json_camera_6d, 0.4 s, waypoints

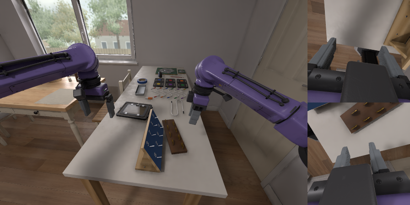R 168 65 514, -9 84 53, 23 -50 83, 44. L -219 42 484, 0 85 53, 99 6 -9, 94. Base. Camera 1367, 0 -85 -53
{"right": {"position": [0.168, 0.065, 0.514], "rotation": [-0.968, -0.201, 0.148, 0.231, -0.501, 0.834], "gripper": 0.044}, "left": {"position": [-0.219, 0.042, 0.484], "rotation": [0.111, -0.523, 0.845, 0.994, 0.059, -0.094], "gripper": 0.094}, "base": [0.000, 0.000, 0.000]}

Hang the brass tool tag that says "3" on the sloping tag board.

{"right": {"position": [0.143, 0.102, 0.578], "rotation": [-0.989, -0.075, -0.130, -0.073, -0.523, 0.849], "gripper": 0.044}, "left": {"position": [-0.219, 0.042, 0.484], "rotation": [0.111, -0.523, 0.845, 0.994, 0.059, -0.094], "gripper": 0.094}, "base": [0.000, 0.000, 0.001]}
